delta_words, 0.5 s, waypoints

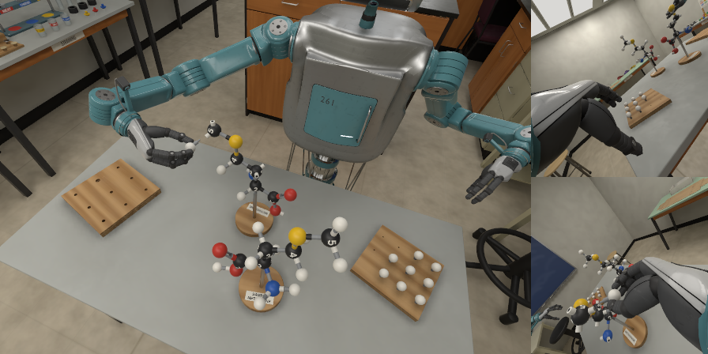R -162 462 470, 97 21 13, 8 20 -98, 18, tips 16 30 124, 24 65 125, 6 63 125. L 644 625 485, -42 87 -26, 57 48 67, 87, tips 15 4 125, 24 -98 125, 6 -98 125. Base. Camera 779, 4 77 64, 100 -5 0

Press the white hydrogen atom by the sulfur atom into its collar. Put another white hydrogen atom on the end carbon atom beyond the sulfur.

R right 9 down 5 away 9 tipaway 2 tipright 1 close 15t500507499i499496499m501497499 L right 9 down 16 away 6 ccw 1 tipright 7 open 1t500500500i500500500m500500500 B500500500
